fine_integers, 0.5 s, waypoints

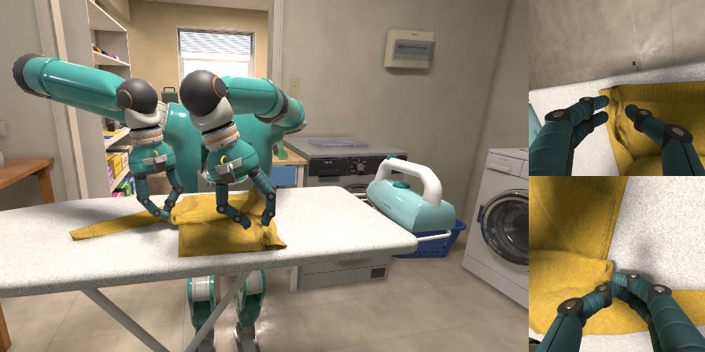R 498 -168 916, 0 14 -99, 36 -92 -13, 0, tips 0 -3 144, 12 2 146, -12 5 147. L 624 4 941, 2 36 -93, -27 -90 -36, 20, tips 0 19 145, 12 -18 147, -12 -18 146. Camera 1115 -94 1165, -94 22 -28, 22 98 2
49782,-16805,91600,-29554,-5497,-378,0,0,-301,14408,1152,217,14604,-1151,488,14678,62376,366,94138,-27431,3768,417,2004,0,1905,14531,1152,-1794,14678,-1151,-1825,14643

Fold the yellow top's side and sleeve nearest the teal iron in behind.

49779,-16815,91598,-29552,-5501,-381,0,0,2010,12902,1151,-1726,13442,-1152,-1812,13374,61749,1893,96913,-28120,3556,307,2004,0,1982,14504,1152,-1743,14618,-1151,-1809,14635
